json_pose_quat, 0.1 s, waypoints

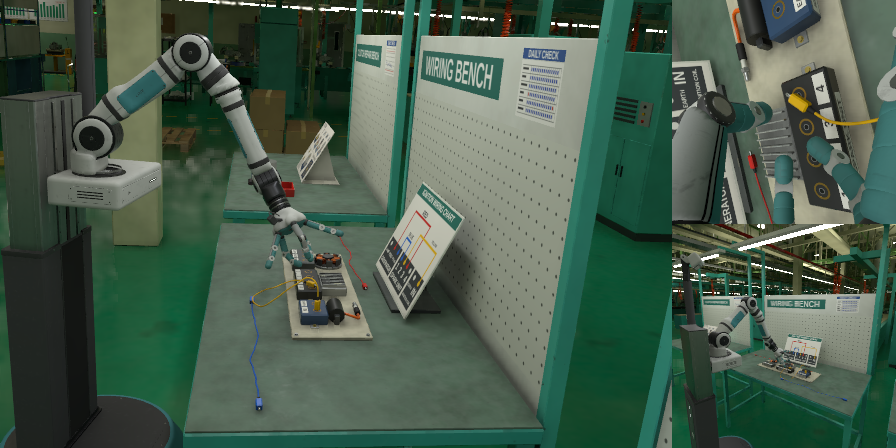R 664 -13 934, 54 -37 -76, -25 79 -56, 44, tips 0 -30 147, 113 -37 129, 18 24 147, -18 24 146, -113 -37 129. Base. Camera 895 -1758 1531, -8 96 -27, 99 10 6
{"arm": {"position": [0.664, -0.013, 0.934], "rotation": [0.239, -0.206, 0.914, -0.255], "gripper": 0.044, "thumb": [0.000, -0.030, 0.147], "index": [0.113, -0.037, 0.129], "middle": [0.018, 0.024, 0.147], "ring": [-0.018, 0.024, 0.146], "little": [-0.113, -0.037, 0.129]}, "base": [0.000, 0.000, 0.000]}

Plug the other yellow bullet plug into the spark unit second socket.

{"arm": {"position": [0.665, -0.016, 0.930], "rotation": [0.215, -0.313, 0.881, -0.283], "gripper": 0.043, "thumb": [0.000, -0.029, 0.147], "index": [0.112, -0.037, 0.129], "middle": [0.017, 0.024, 0.147], "little": [-0.112, -0.036, 0.129]}, "base": [0.000, 0.001, 0.000]}
